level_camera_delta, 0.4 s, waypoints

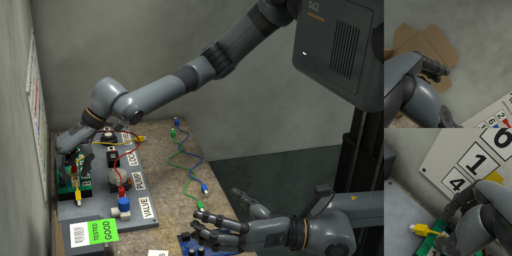R -283 698 1006, -1 100 -3, -92 -2 -39, 13, tips 17 26 123, 25 67 124, 6 44 75, -13 41 66. L 61 570 719, -78 -8 62, 62 4 78, 96, tips 17 13 122, 29 -106 123, 6 -107 125, -18 -107 121. Base. Camera 788, 1 49 87, 100 -2 0

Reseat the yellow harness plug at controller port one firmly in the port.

R508515479524538515501t500500500i500500500m500500500r500500500 L500500500 B500500500
